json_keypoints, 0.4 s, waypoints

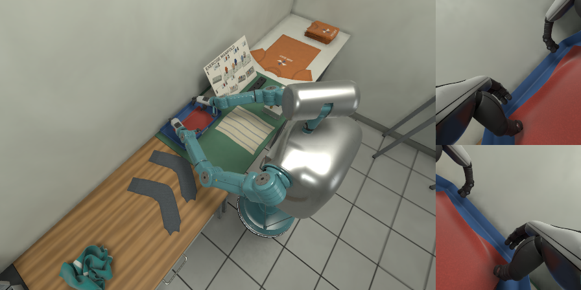R 737 -81 35, 46 9 -88, 86 18 47, 49, tips 15 15 124, 21 80 126, 4 80 126. L 737 127 34, 46 -10 -88, -86 18 -47, 49, tips 15 -16 124, 21 -80 125, 4 -79 126. Base. Camera 78 505 1064, 31 -37 -87, -78 -62 -1
{"right": {"points": [681.6, -91.6, 140.9, 706.8, -87.1, 18.7, 766.6, -74.4, 51.1], "thumb": [15.4, 15.5, 124.3], "index": [21.3, 79.6, 125.7], "middle": [4.0, 79.7, 125.7]}, "left": {"points": [682.0, 138.4, 140.1, 707.5, 132.9, 18.0, 767.0, 120.3, 50.5], "thumb": [14.8, -15.6, 124.0], "index": [21.1, -79.8, 125.3], "middle": [4.3, -79.4, 125.6]}, "base": [0.0, 0.0, 0.000]}

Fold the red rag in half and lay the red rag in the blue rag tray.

{"right": {"points": [686.2, -91.3, 143.0, 709.2, -86.4, 19.7, 773.0, -73.2, 54.2], "thumb": [14.5, 10.4, 124.4], "index": [21.2, 79.7, 125.7], "middle": [4.1, 79.3, 125.7]}, "left": {"points": [684.9, 137.9, 142.1, 707.4, 133.2, 18.4, 772.8, 119.4, 54.0], "thumb": [15.3, -8.4, 123.9], "index": [21.0, -79.9, 125.3], "middle": [4.4, -79.5, 125.6]}, "base": [-0.2, -0.2, 0.000]}
